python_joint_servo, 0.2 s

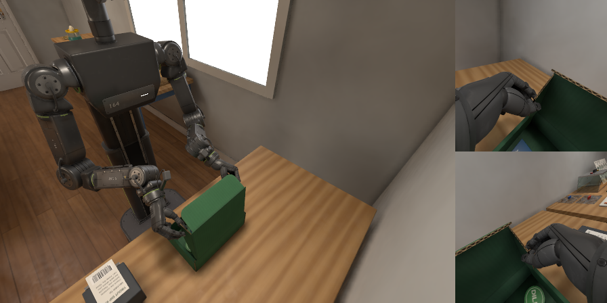R joints 9 12 -27 108 -25 -64 112, 568 -128 976, 68 43 -60, 52 -85 -2, 3, tips 16 32 105, 20 49 106, 6 46 106, -8 36 47, -18 35 42. L joints 12 11 -33 106 -29 -68 118, 564 94 974, 68 -41 -60, -50 -87 3, 2, tips 15 -32 105, 20 -48 106, 5 -45 106, -9 -36 47, -18 -35 42. Torso joints 837. Base. Camera 876 -273 1563, -52 55 -65, 72 70 3
right.servo_j([0.157, 0.217, -0.466, 1.884, -0.429, -1.115, 1.948])
right.gripper.move(0.003)
right.move_thumb(0.016, 0.032, 0.105)
right.move_index(0.020, 0.049, 0.106)
right.move_middle(0.006, 0.046, 0.106)
right.move_ring(-0.008, 0.036, 0.047)
right.move_little(-0.018, 0.035, 0.042)
left.servo_j([0.204, 0.188, -0.581, 1.848, -0.512, -1.195, 2.056])
left.gripper.move(0.002)
left.move_thumb(0.015, -0.032, 0.105)
left.move_index(0.020, -0.048, 0.106)
left.move_middle(0.005, -0.045, 0.106)
left.move_ring(-0.009, -0.036, 0.047)
left.move_little(-0.018, -0.035, 0.042)
torso.move(0.837)
base.move(0.000, 0.000, 0.000)

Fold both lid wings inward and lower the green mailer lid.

right.servo_j([0.083, 0.213, -0.477, 1.891, -0.531, -1.029, 2.027])
right.gripper.move(0.000)
right.move_thumb(0.009, 0.043, 0.101)
right.move_index(0.019, 0.040, 0.103)
right.move_middle(0.004, 0.039, 0.103)
right.move_ring(-0.009, 0.035, 0.047)
left.servo_j([0.142, 0.211, -0.610, 1.862, -0.591, -1.120, 2.129])
left.gripper.move(0.000)
left.move_thumb(0.009, -0.043, 0.100)
left.move_index(0.018, -0.039, 0.102)
left.move_middle(0.005, -0.039, 0.104)
left.move_ring(-0.009, -0.036, 0.046)
